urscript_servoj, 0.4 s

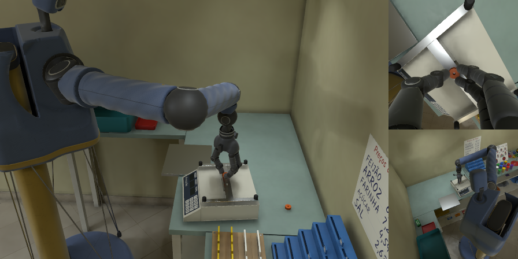R joints 112 69 -126 118 -72 0 -159, 603 -480 131, 1 1 -100, 43 -90 0, 11, tips 0 -19 176, 15 16 177, -15 15 177. Torso joints 747. Base. Camera -79 -1553 1048, 39 78 -49, 89 -45 -1
servoj([1.9596, 1.1977, -2.2070, 2.0588, -1.2612, -0.0084, -2.7677])
rq_move(236)
set_thumb([0.000, -0.019, 0.176])
set_index([0.015, 0.016, 0.177])
set_middle([-0.015, 0.015, 0.177])
set_torso([0.747])
set_base([0.000, 0.000, 0.0000])

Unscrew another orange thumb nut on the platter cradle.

servoj([1.9556, 1.1929, -2.2006, 2.0565, -1.2698, -0.0097, -2.6856])
rq_move(226)
set_thumb([0.000, -0.022, 0.177])
set_index([0.015, 0.018, 0.177])
set_middle([-0.015, 0.017, 0.177])
set_base([0.000, 0.000, 0.0003])
